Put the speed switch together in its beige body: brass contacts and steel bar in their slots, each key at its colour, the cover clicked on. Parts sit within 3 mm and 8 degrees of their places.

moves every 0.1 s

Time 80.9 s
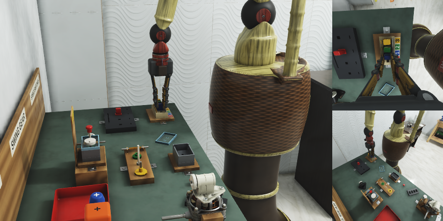C523 R495635593500600500598500520020e531467597

hold
hold
hold
hold
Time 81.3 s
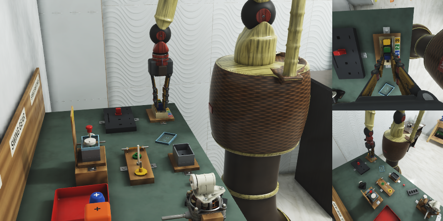C523 R495636593500600500598500520023e531467597

hold
R500498500
hold
hold
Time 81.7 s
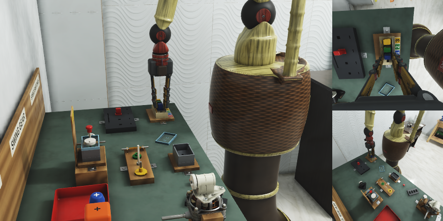C523 R495635593500600500598500520030e531467596

hold
R501491501
R500484501
R493479500
R485482499
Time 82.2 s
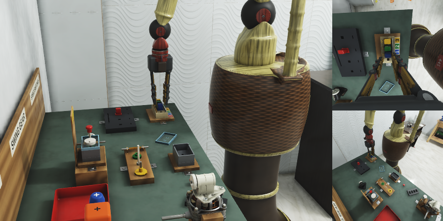C523 R495631593500600500598500520030e534464597

R468487498
R457495496
R450498495
R450499495
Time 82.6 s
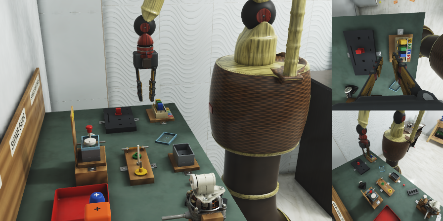C523 R478628591501600500598499520030e528466596

R451498496
R452499496
R457507496
R465516497
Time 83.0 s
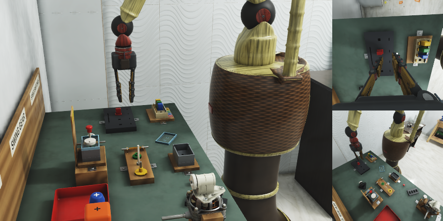C523 R459629590501600500598499520030e518473595

R479522499
R491521500
R500516501
R502509501
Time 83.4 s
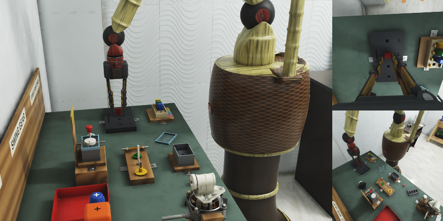C523 R453638589501600500598499520030e511481595

R501503501
hold
hold
hold
R501498500500500500470
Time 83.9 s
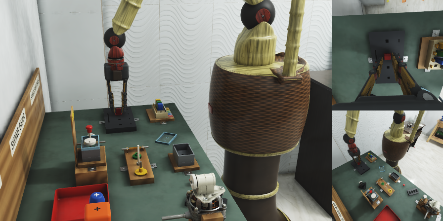C523 R453639589500600500598500520030e510481595

hold
hold
hold
hold
